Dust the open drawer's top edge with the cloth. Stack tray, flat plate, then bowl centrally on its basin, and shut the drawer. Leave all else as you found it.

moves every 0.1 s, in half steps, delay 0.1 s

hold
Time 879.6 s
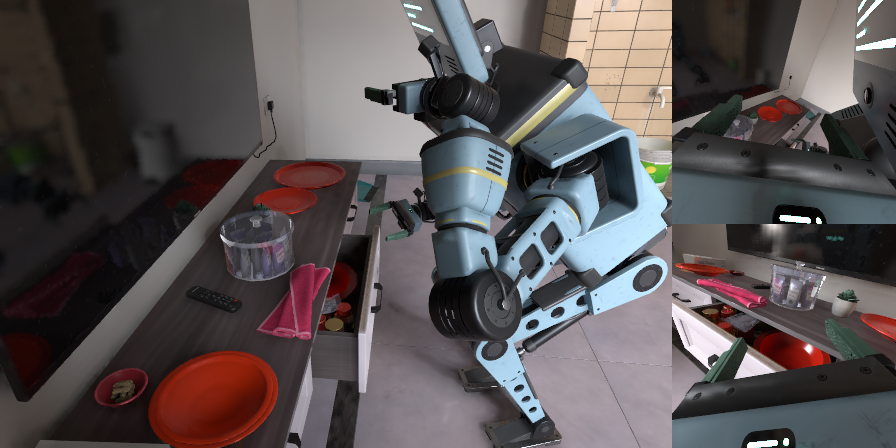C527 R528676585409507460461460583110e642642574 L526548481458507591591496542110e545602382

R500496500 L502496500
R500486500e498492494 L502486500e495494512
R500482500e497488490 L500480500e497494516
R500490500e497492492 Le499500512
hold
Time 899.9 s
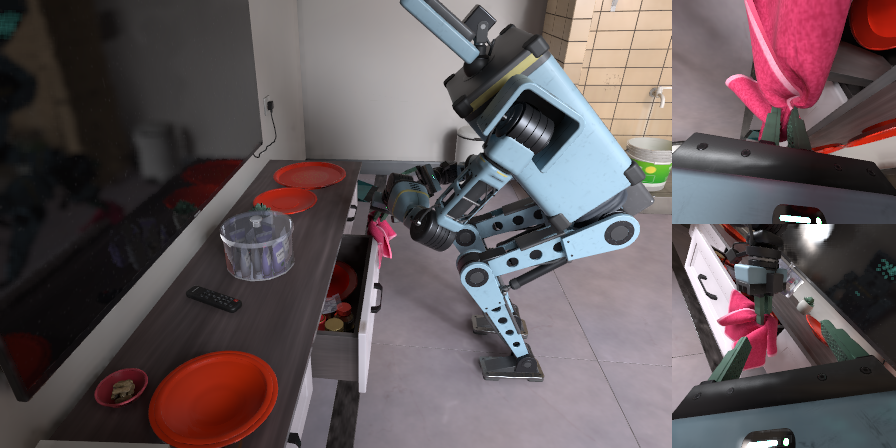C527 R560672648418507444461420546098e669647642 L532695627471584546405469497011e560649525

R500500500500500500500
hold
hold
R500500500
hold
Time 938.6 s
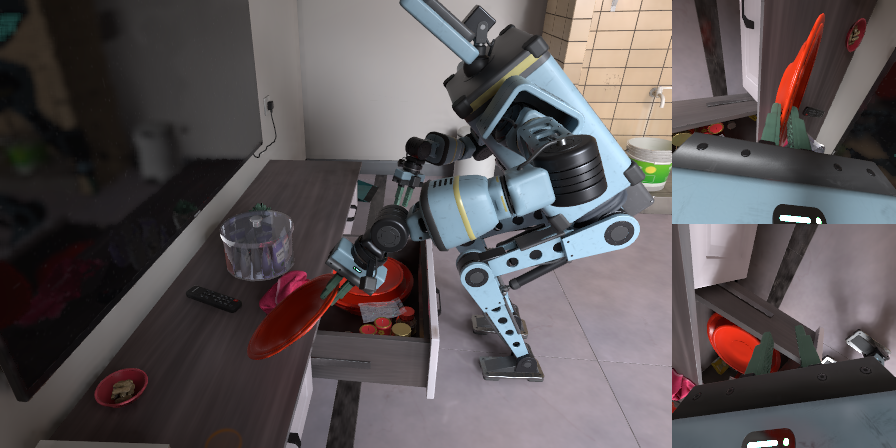C527 R554686639472594483580533551029e635644687 L496646450445582516422442524011e595568430

R517500477506482501500 L587484571503534504500
R522500469508474503500 L585492575503534506500
R527500462511468505494 L584502577503534508500
R529500460513466504500 L578514580505534507500
R531500459510466503496 L572524583505532507500
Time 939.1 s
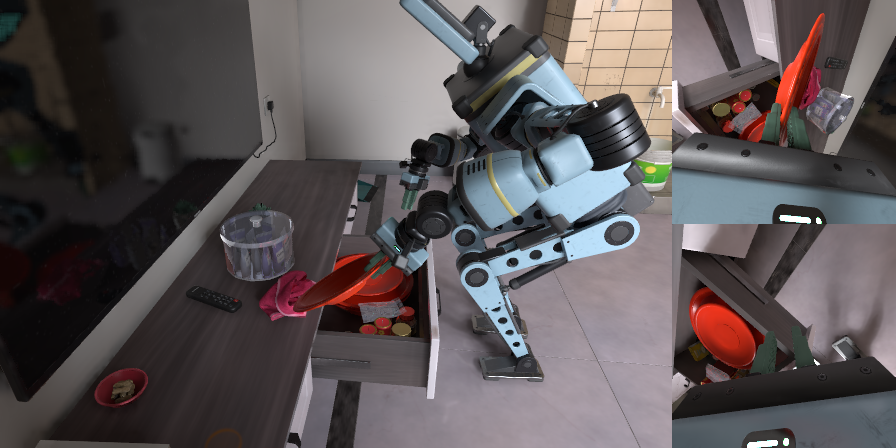C527 R561686630474595485561529574019e634645688 L521646472449578537438437546011e607557432

R529500460510466503500 L566534584505530505500
R529500460511466505497e494510487 L558542583505530505500
R525500462510470503500 L545546576505526503500e473528492
R524500466508474503500 L534544568502520502500e461524493
R520500471508476503496 L527542563502516502500e467536493
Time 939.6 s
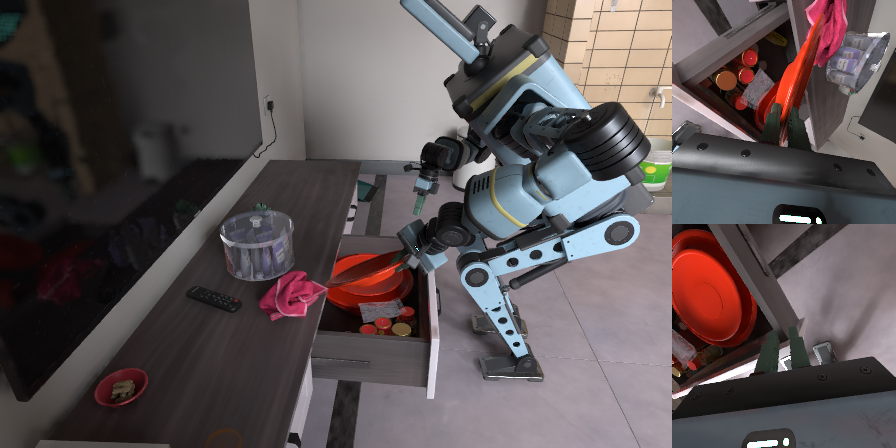C527 R567685620475596486539523589016e632647685 L533656490456575550451434557011e603562430

R519502475506480501500 L520536556502514502500
R515500478506482501500 L515532548502512502500
R515500480506482501500 L513530547502510502500
R517500475506480503500 L513534553502510502500
R522500469508476503500 L513542565500514500500
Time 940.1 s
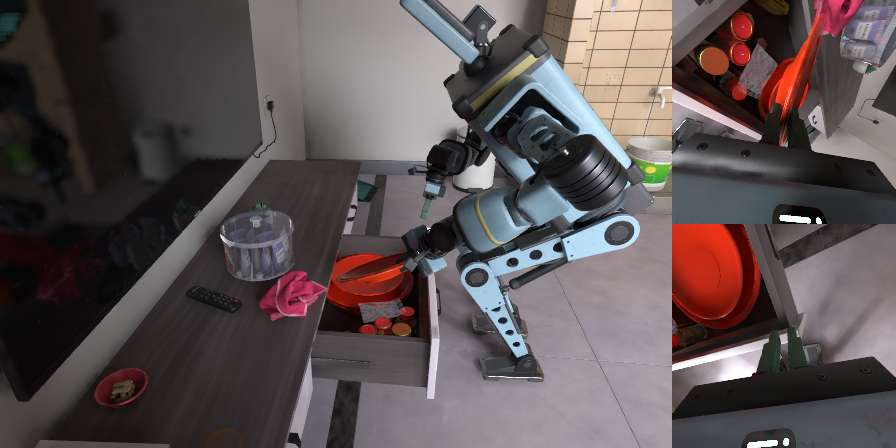C527 R572686614475596488521517596012e630649682 L538666505461574556458432561011e597576429

R525500464510472503496 L513546575500514500500
R527504460510468503500 L509546576502512502500
R528508458510466503500 L504540574502510502500
R528516456510466503500 L500538571502510502500
R526526452510466503495 L494534570502508502500
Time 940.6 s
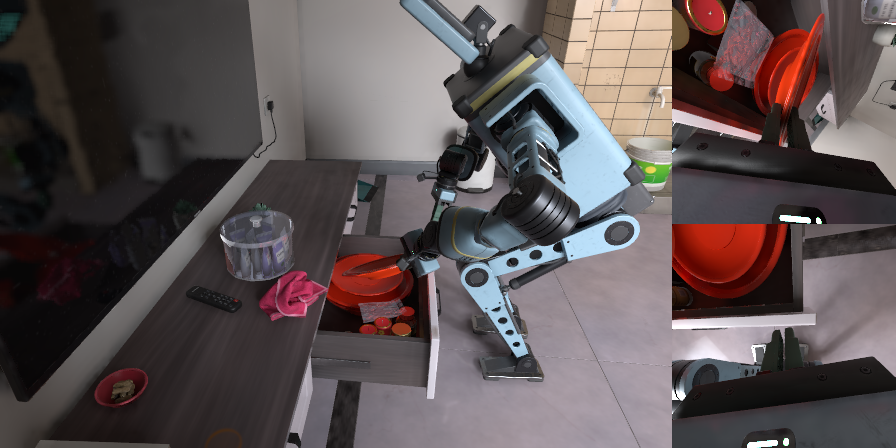C527 R580688602476597491488506599000e626653675 L539679527468573561467431564011e582594433

R526538452510468503500 L490532570502508502500e462572530
R520548459510472503500 L487528568502508502500e472574532
R511556474506482501500 L487524562504506501500e482568533
R503550490 L487516548e488552528
R500528498500498500500 L493508525e496528515
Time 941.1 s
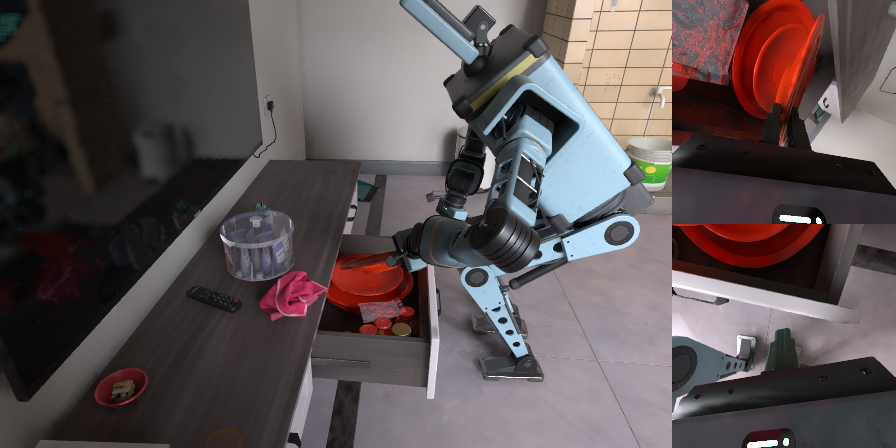C527 R583700594476597493471500596000e624656670 L536685542470571564470430565011e574612441

R500508500 L497502506e501508504
Le502500500
hold
L498502500500502500505
L488512500e499508504
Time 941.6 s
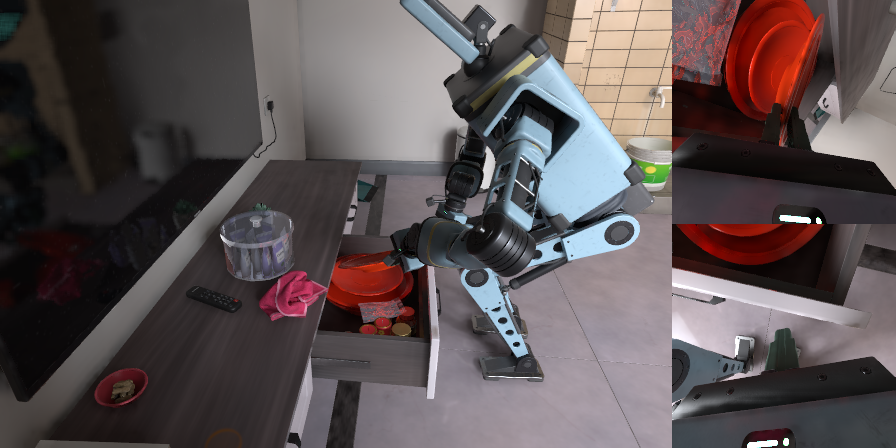C527 R583701594476597493470500595000e624656670 L535686543471571564471430565011e574613442

L480522501e497516508
L481532497498500498500e491516511
L487536496493502497500e488514514
L495540495487502494500e484514516
L499540496480500491500
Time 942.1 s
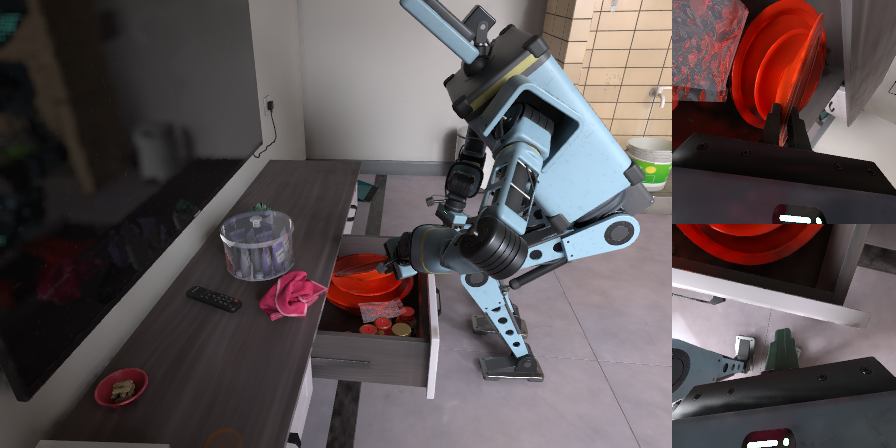C527 R583701594476597493470500595000e624656670 L532694543473575561470433568012e571617445

L500546500474498489505
L497546508474500489505
L492542517478500489505
L489540524482500490505
L489536524485500494505e470526543
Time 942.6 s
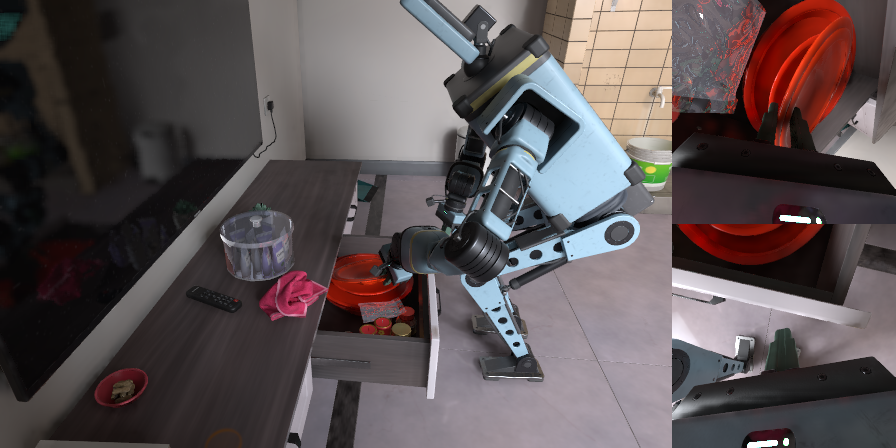C527 R583701594476597493470500595000e624656670 L530705546479585548465448578019e565625454

L491532521487500496505e473522536
L493530519492500497505e480520531
L494526513493500497505
L497516505492500497505
L500508500494500497505
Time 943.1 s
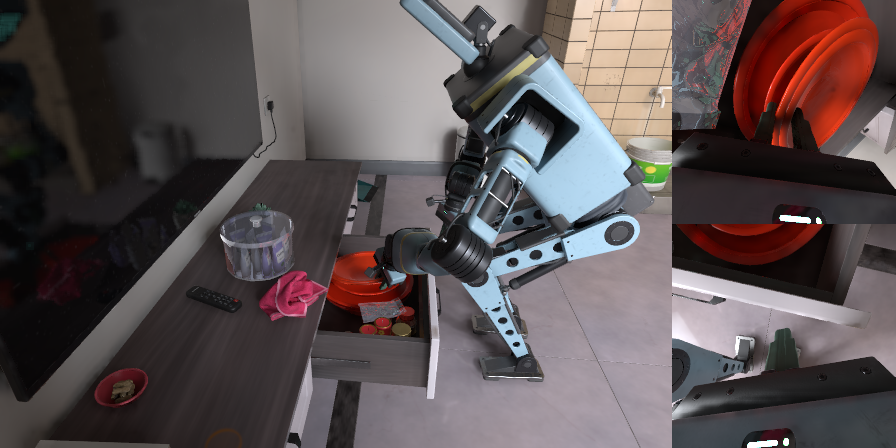C527 R583701594476597493470500595000e624656670 L528711551480588544465452580023e561629460

hold
L502506498494500497505
hold
hold
L500504498496500499514
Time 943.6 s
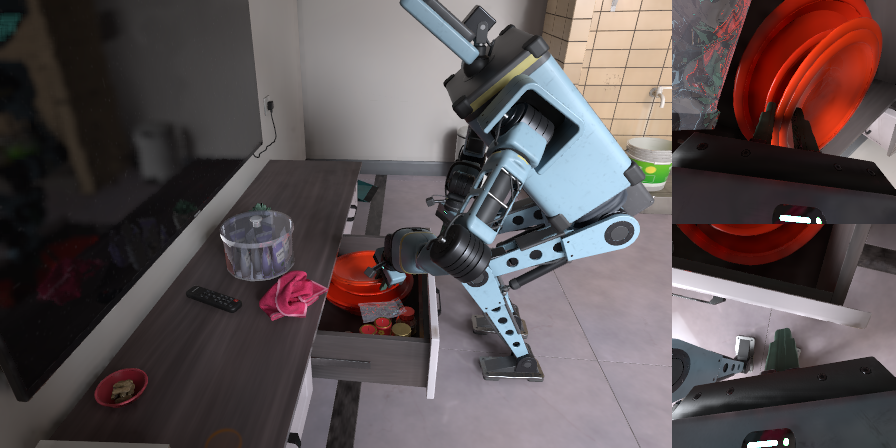C527 R583701594476597493470500595000e624656670 L529711550481588543464453580024e561629461

hold
L498498502498500498500
L500498500
L502494498
L507474489
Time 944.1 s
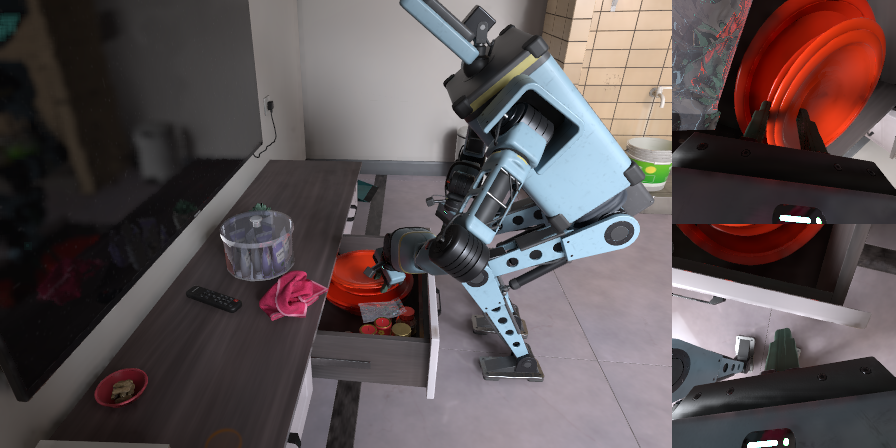C527 R583701594476597493470500595000e624656670 L529711550482589542464454581038e561629461

L509454479
L512440470498496500500
L513436466496492499500
L511444466493482495500e508466471
L510452468491474493500
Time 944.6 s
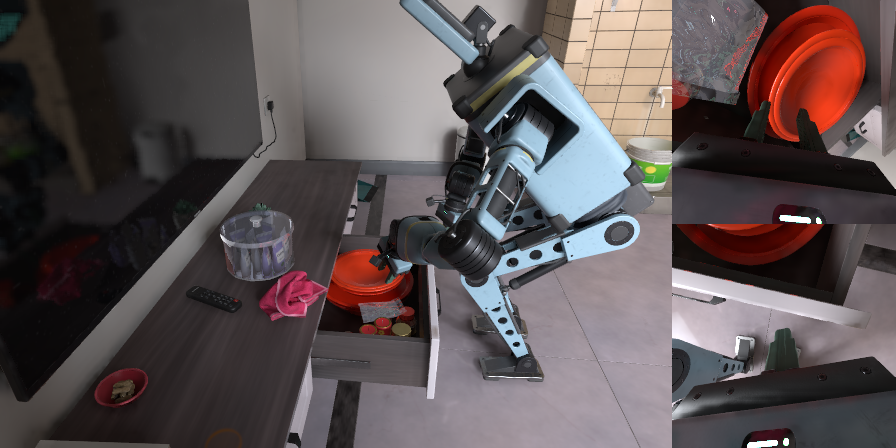C527 R583701594476597493470500595000e624656670 L532696542480590538457457580038e564621452

L510456470489470493500
L508458471489472491500
L505466477491478493500
L504476485495484495500
L503490492
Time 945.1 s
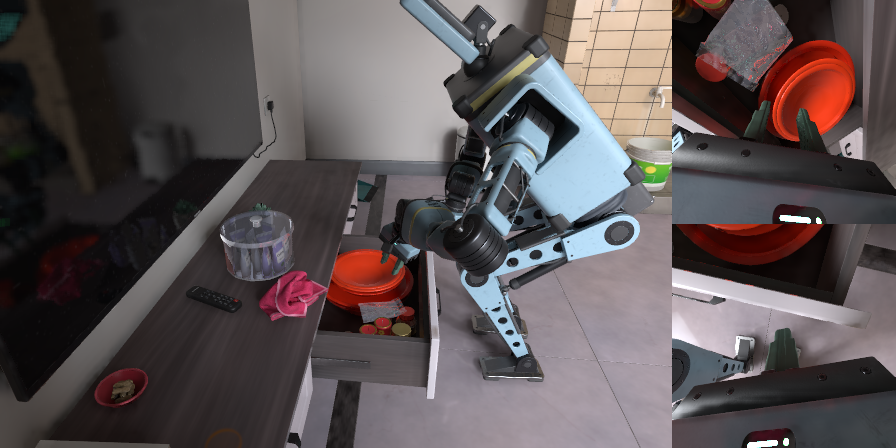C527 R583701594476597493470500595000e624656670 L534686536478594525438467571038e565617449

hold
L500500500498500500500
hold
L500500500500500500500
R496500501
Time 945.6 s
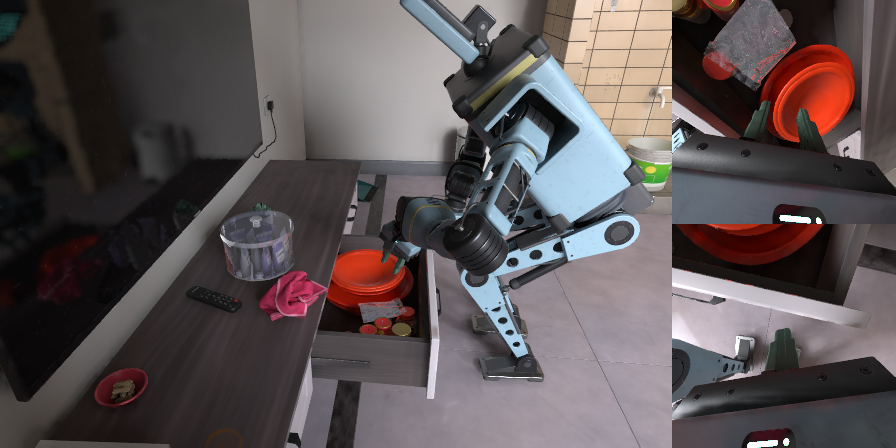C527 R583701594476597493470500595000e624656670 L534685535478595524437467570038e565617449

R482502503498502502500
R466504505499502504500
R456506506499504506500
R448504505497506508500
R426506508496508517500
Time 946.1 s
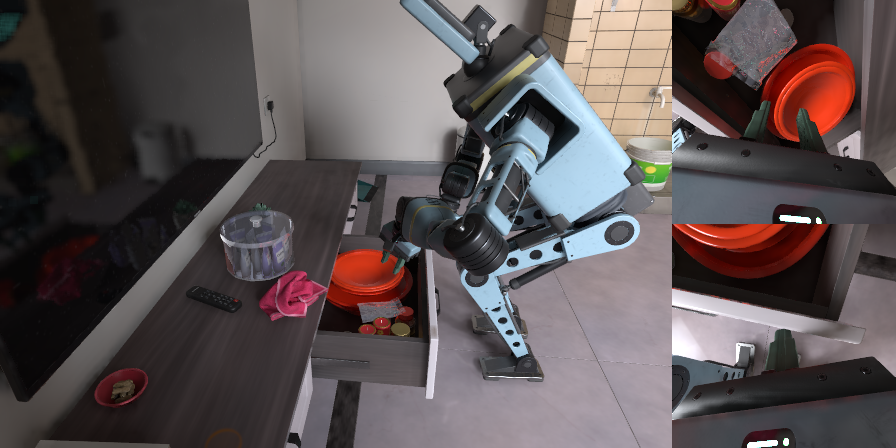C527 R575702595472596492473500596000e621656671 L534685535478595524437467570038e565617449

R413508510497508521500
R409508513497510521500
R409506513497510521500e479502495
R411504513497510521500
R411504513497510521500
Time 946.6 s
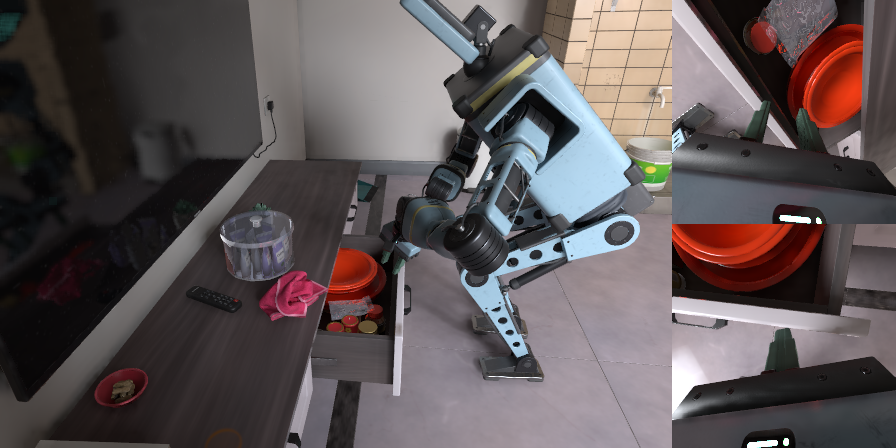C527 R551703598453588493482499598000e614656670 L534686535478595524437467570038e565617449

R413504512497510521500
R413506514497510521500
R413506514497510521500
R413504514497512521500
R415504512497512521500
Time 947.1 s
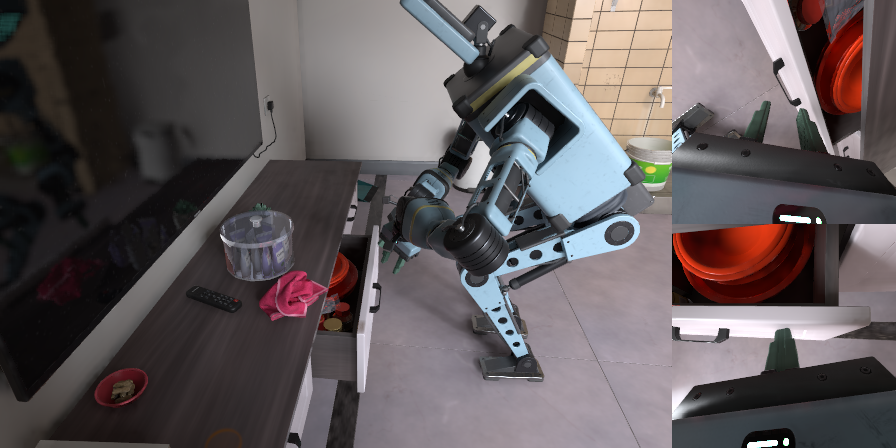C527 R525705602435576496493499600000e607656667 L534686535478595524437467570038e565617449

R417504512497510521500
R417504512499510518500
R423504511498512516500
R429504510498512514500
R441504508499508510500
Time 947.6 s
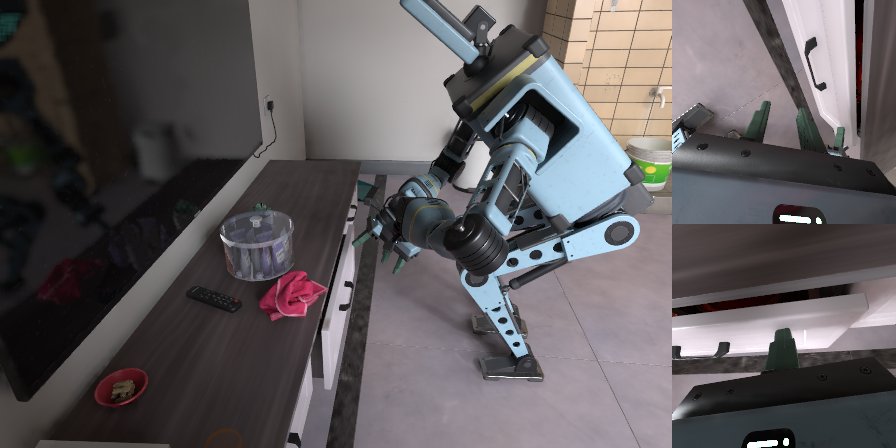C527 R504705605424565503504500600000e599657660 L534686535478595524437467570038e565617449

R454502506
R466500505500502502500
R470500504
R474500504
hold
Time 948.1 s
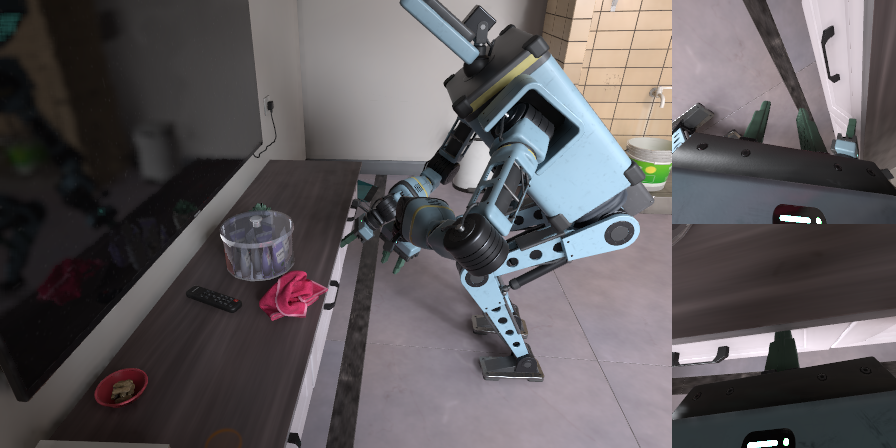C527 R497706606423564504505500600000e593656657 L534685535478595524437467570038e565617449

R490498501
hold
hold
R516494498
R542488496500500500519
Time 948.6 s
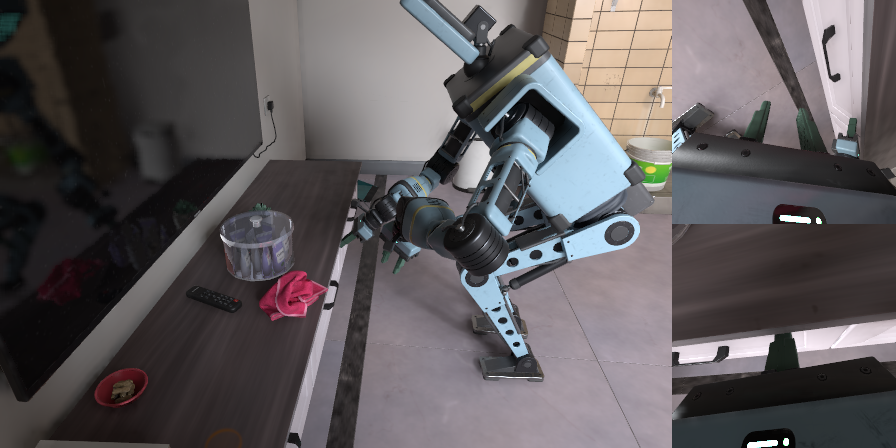C527 R497705606423564504505500600000e594656657 L534686535478595524437467570038e565617449

R574482496499498492500
R587466502500498486540
R588458508499500478535
R583454513498500472538
R568460513498500474500
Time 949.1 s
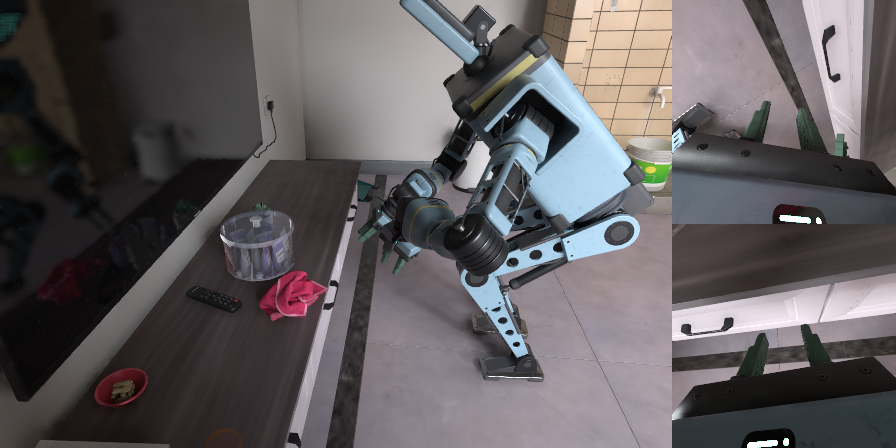C527 R521695607436577502505501600068e604656666 L534686535478595524437467570038e565617449

R552472511499500482500
R529486506501500490500
hold
hold
R500500498
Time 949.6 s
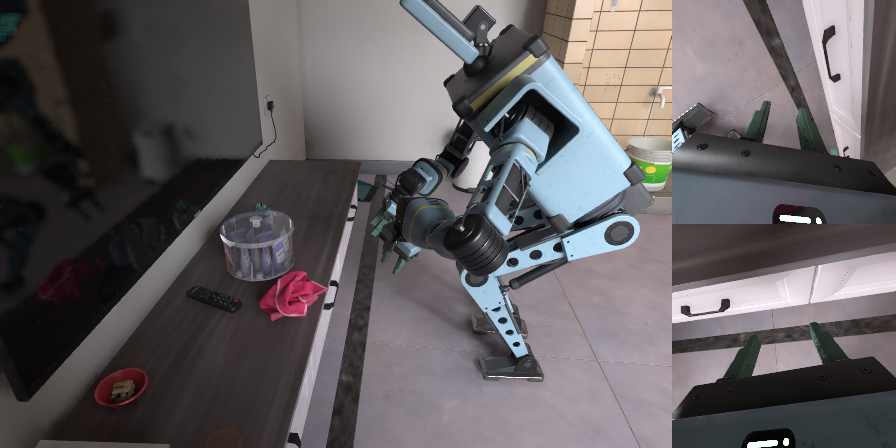C527 R526692608441581502505500600070e605655669 L534686535478595524437467570038e565617449

hold
hold
hold
hold
hold
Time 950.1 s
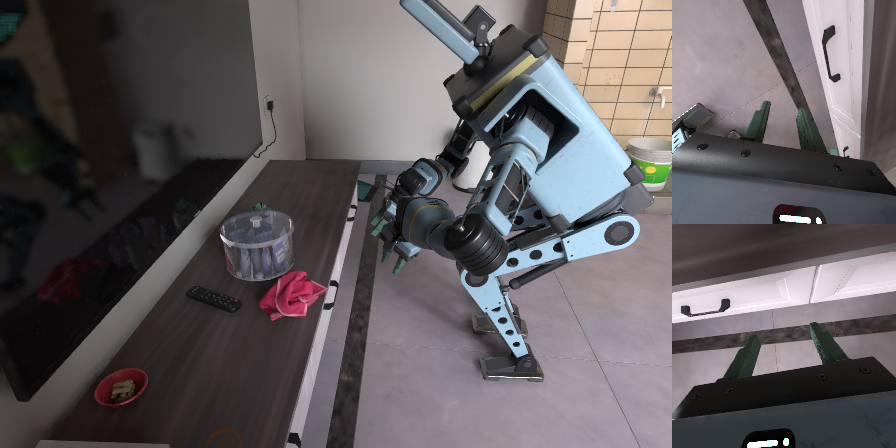C527 R526692608441581502505500600070e605655668 L534686535478595524437467570038e565617449

hold
hold
hold
hold
hold
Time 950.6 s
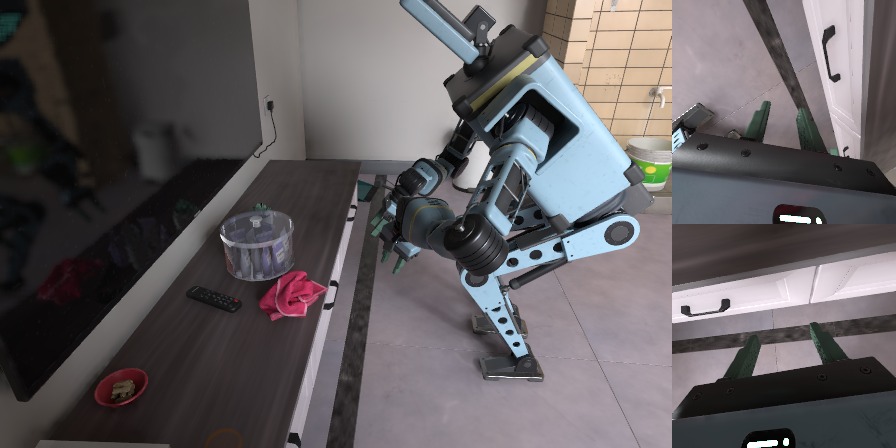C527 R526692608441581502505500600070e605655668 L534686535478595524437467570038e565617449

done
